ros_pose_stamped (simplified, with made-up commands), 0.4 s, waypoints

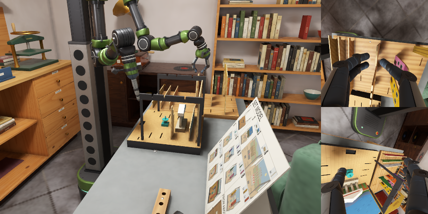R 315 -378 203, 0 56 -83, -35 77 53, 126, tips 0 -75 145, 12 74 146, -12 74 146. L 573 123 170, -15 13 -98, 99 2 -15, 23, tips 0 21 146, 12 -19 146, -12 -19 146. Base. Camera 654 -1402 529, -20 91 -38, 98 21 0
right_pose: {position: {x: 0.3146, y: -0.3781, z: 0.2028}, orientation: {x: -0.171, y: 0.940, z: 0.291, w: 0.050}}
right_gripper: {position: 0.1261}
right_thumb: {thumb_x: 0.0000, thumb_y: -0.0752, thumb_z: 0.1452}
right_index: {index_x: 0.0115, index_y: 0.0739, index_z: 0.1464}
right_middle: {middle_x: -0.0115, middle_y: 0.0738, middle_z: 0.1465}
left_pose: {position: {x: 0.5726, y: 0.1225, z: 0.1699}, orientation: {x: -0.700, y: -0.707, z: 0.006, w: 0.098}}
left_gripper: {position: 0.0230}
left_thumb: {thumb_x: 0.0000, thumb_y: 0.0206, thumb_z: 0.1457}
left_index: {index_x: 0.0115, index_y: -0.0194, index_z: 0.1463}
left_middle: {middle_x: -0.0115, middle_y: -0.0194, middle_z: 0.1464}
base: {forward: 0.0000, left: 0.0000, turn_left: 0.000}

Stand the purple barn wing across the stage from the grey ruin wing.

right_pose: {position: {x: 0.3147, y: -0.3783, z: 0.2026}, orientation: {x: -0.171, y: 0.940, z: 0.291, w: 0.050}}
right_index: {index_x: 0.0115, index_y: 0.0739, index_z: 0.1465}
right_middle: {middle_x: -0.0115, middle_y: 0.0736, middle_z: 0.1465}
left_pose: {position: {x: 0.5730, y: 0.1274, z: 0.1280}, orientation: {x: -0.699, y: -0.708, z: 0.002, w: 0.098}}
left_gripper: {position: 0.0231}
left_index: {index_x: 0.0115, index_y: -0.0193, index_z: 0.1463}
left_middle: {middle_x: -0.0115, middle_y: -0.0193, middle_z: 0.1463}
base: {forward: 0.0000, left: 0.0001, turn_left: 0.000}
